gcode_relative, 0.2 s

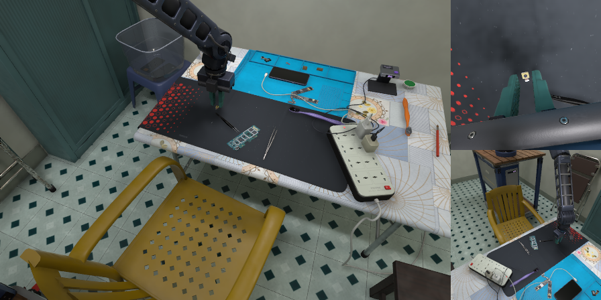R 1020 -191 26, -1 0 -100, -1 -100 0, 19. Camera 344 -498 666, 59 24 -77, 37 -93 -1

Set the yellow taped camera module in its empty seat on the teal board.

G91 G1 X0.5 Y-0.2 Z-6.3
